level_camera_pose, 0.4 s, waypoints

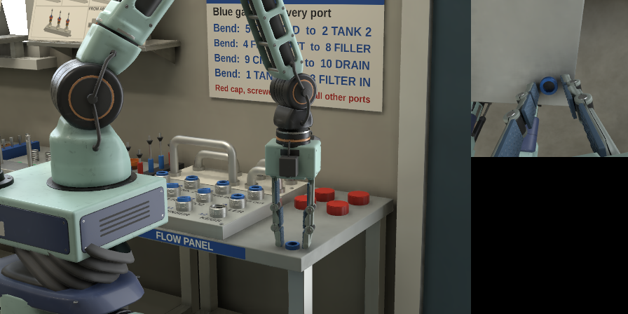R 98 501 1421, -1 100 0, 96 1 -27, 39. Base. Camera 527, -1 24 97, 100 2 0
R524625605499600500596501473039 B500500500

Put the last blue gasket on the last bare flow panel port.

R524625605499600500596501473000
